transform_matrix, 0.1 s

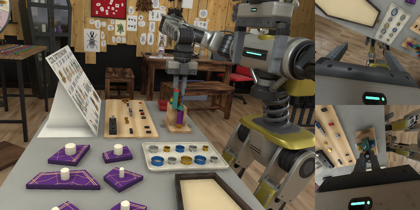R 303 -153 140, 0 0 -100, -98 18 0, 17. L 328 251 319, 0 0 -100, 0 -100 0, 110. Base. Camera 728 706 383, -35 -89 -30, -94 35 7
right matrix: -0.181 -0.983 -0.004 0.303 -0.983 0.181 0.002 -0.153 -0.002 0.005 -1.000 0.140; gripper: 0.017
left matrix: 1.000 0.001 0.001 0.328 0.001 -1.000 0.000 0.251 0.001 0.000 -1.000 0.319; gripper: 0.110
base: 0.000 0.000 0.000

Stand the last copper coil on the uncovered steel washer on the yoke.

right matrix: -0.181 -0.983 -0.003 0.303 -0.983 0.181 0.002 -0.153 -0.001 0.004 -1.000 0.134; gripper: 0.000
left matrix: 1.000 0.001 0.001 0.328 0.001 -1.000 0.000 0.252 0.001 0.000 -1.000 0.319
